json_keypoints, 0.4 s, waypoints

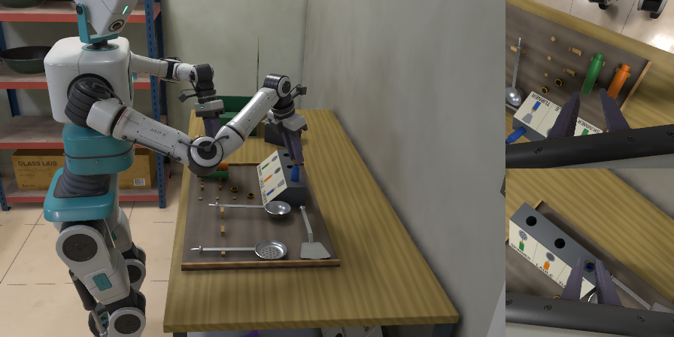R 628 -131 156, 32 13 -94, 39 -92 0, 21. L 405 64 108, 14 -30 -94, -36 87 -33, 39. Base. Camera 219 -1427 794, 18 87 -45, 98 -19 2
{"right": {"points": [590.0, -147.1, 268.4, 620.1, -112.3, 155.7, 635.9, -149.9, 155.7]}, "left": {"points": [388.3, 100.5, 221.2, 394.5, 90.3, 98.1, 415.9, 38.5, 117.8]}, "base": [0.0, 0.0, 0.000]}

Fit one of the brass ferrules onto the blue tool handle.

{"right": {"points": [590.3, -147.2, 268.6, 624.4, -122.1, 155.9, 632.2, -140.5, 155.9]}, "left": {"points": [330.3, 111.7, 210.1, 362.6, 128.1, 91.9, 363.4, 69.1, 98.8]}, "base": [-0.2, 0.0, 0.000]}
